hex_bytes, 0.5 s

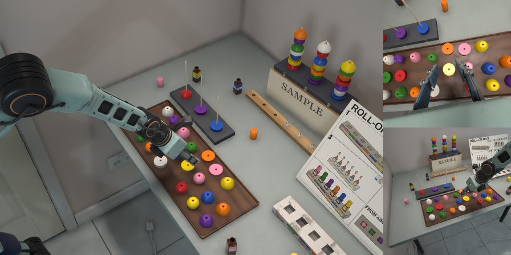R -17 1022 796, 38 87 32, 64 0 -77, 52. Camera 1091, 0 75 66, 100 1 0

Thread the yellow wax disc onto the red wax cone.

7257FD9628008008009F5
